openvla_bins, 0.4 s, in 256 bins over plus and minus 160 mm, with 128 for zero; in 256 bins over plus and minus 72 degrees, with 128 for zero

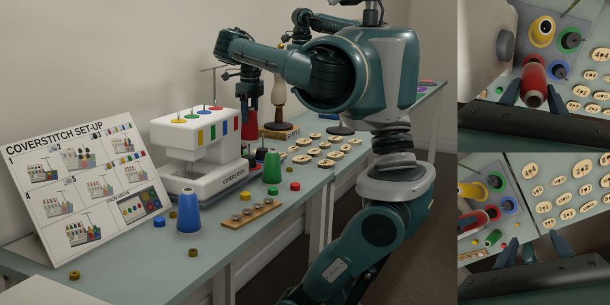R 247 -257 1836, -1 95 30, 67 -22 71, 63. L 69 -117 1748, 0 96 28, 53 -24 81, 52. Base. Camera 599, 0 -96 -30

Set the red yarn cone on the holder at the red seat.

128 128 128 128 128 128 146 129 168 141 128 128 128 109 128 128 128
